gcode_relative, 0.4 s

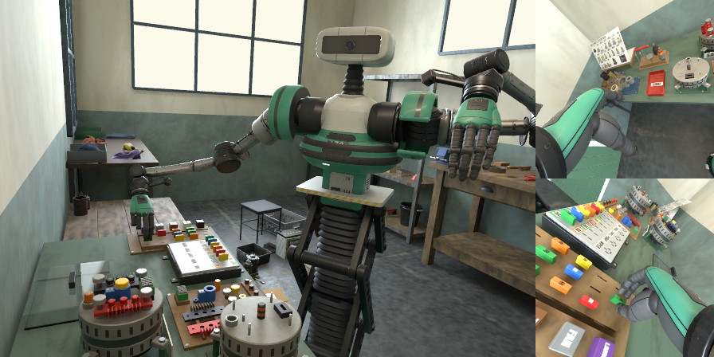R 292 -593 50, 5 6 -100, 58 81 8, 15, tips 15 32 125, 23 62 126, 6 62 125, -10 41 65, -22 39 59. L 379 330 439, 0 0 -100, -100 0 0, 96, tips 15 12 123, 21 -106 124, 4 -106 125, -13 -107 122, -28 -104 102. Base. Camera 1162 345 554, -86 -46 -22, -49 87 6

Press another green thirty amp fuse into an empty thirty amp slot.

T1 G91 G1 X0.2 Y-0.1 Z-3.0 A0.0 B0.0 C0.0 S8.9
T1 M100 (thumb) -0.3 5.2 0.8
T1 M100 (index) 0.7 -4.4 0.0
T1 M100 (middle) 0.0 -3.3 0.0
